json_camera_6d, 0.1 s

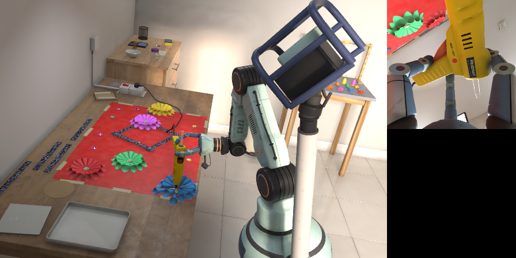R -65 65 1599, -100 -1 -9, 9 -53 -84, 68, tips 0 -47 146, 61 34 148, -9 2 144. Base. Camera 1722, 13 -88 -45
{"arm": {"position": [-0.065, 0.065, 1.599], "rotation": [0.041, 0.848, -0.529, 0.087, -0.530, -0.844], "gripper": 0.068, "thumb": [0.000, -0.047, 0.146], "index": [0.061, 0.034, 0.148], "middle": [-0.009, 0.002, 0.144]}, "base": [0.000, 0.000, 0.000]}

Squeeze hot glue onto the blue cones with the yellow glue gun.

{"arm": {"position": [-0.066, 0.067, 1.596], "rotation": [0.041, 0.847, -0.531, 0.087, -0.532, -0.842], "gripper": 0.055, "thumb": [0.000, -0.032, 0.143], "index": [0.047, 0.023, 0.150], "middle": [-0.001, -0.004, 0.139]}, "base": [0.000, 0.000, 0.000]}
